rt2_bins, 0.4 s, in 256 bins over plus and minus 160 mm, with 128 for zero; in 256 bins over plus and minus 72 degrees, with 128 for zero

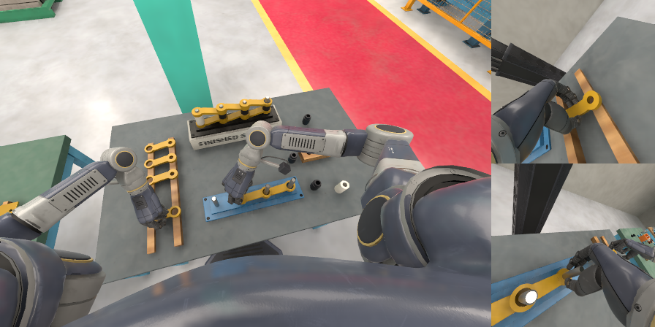R 287 -25 63, -1 -1 -100, -70 71 0, 15, tips 15 30 124, 24 61 126, 6 60 125, -10 43 56, -22 42 51. L 272 256 30, 2 -19 -98, 100 8 0, 22, tips 15 -28 124, 24 -65 125, 7 -65 125, -10 -43 56, -22 -42 51. Base. Head -9 62. Camera 96 -9 660, 46 -7 -88, -16 -99 0

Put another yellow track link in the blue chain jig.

0 129 128 155 128 128 128 127 128 117 128 128 140 128 128 140 128 128 127 133 128 126 132 128 127 156 128 128 128 237 129 126 127 128 128 128 128 128 128 128 128 128 128 128 128 128 128 128 128 128
